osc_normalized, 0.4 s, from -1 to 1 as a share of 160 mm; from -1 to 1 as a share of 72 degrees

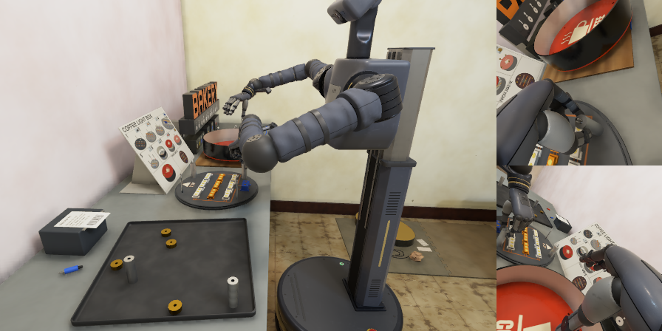R 450 -421 209, 25 36 -90, 52 73 44, 96, tips 15 -12 123, 21 106 124, 4 106 125, -13 107 122, -28 104 102. L 414 -122 75, -2 -3 -100, -42 91 -2, 8, tips 15 -30 124, 15 -62 125, 7 -44 66, -10 -42 59, -22 -41 53. Base. Camera 404 964 504, -1 -93 -37, -100 1 0

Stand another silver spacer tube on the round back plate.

[0.000, 0.000, 0.000, 0.000, 0.000, 0.000, -1.00, 0.000, 0.000, 0.000, 0.000, 0.000, 0.000, 0.000, 0.000, 0.000, 0.000, 0.000, 0.000, 0.000, 0.000, 0.000, 0.001, -0.002, 0.002, 0.000, 0.000, 0.000, 0.70, -0.003, 0.043, 0.004, -0.002, -0.050, 0.004, 0.000, 0.000, 0.000, 0.000, 0.000, -0.007, 0.000, 0.000, 0.000, 0.000, 0.000, 0.000]
